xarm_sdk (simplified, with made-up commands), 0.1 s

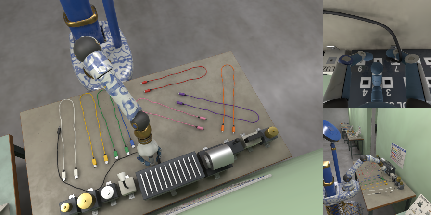R 693 119 46, 55 1 -83, 42 87 28, 33, tips 0 -20 142, 29 16 146, 18 -10 95. Base. Camera 863 78 1086, -37 15 -92, 33 94 2
arm.set_servo_cartesian([693.2, 119.3, 46.2, 161.5, 28.3, 145.3])
arm.set_gripper_position(199)
arm.move_thumb(0.0, -20.0, 141.8)
arm.move_index(29.0, 16.5, 146.3)
arm.move_middle(17.7, -10.5, 95.1)
base.move(0.0, 0.0, 0.0)

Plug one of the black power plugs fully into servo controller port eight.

arm.set_servo_cartesian([691.1, 119.3, 50.9, 161.5, 28.3, 145.3])
arm.move_thumb(0.0, -20.1, 141.8)
arm.move_index(29.1, 16.5, 146.2)
arm.move_middle(18.0, -10.7, 95.1)
base.move(-0.1, 0.1, 0.0)
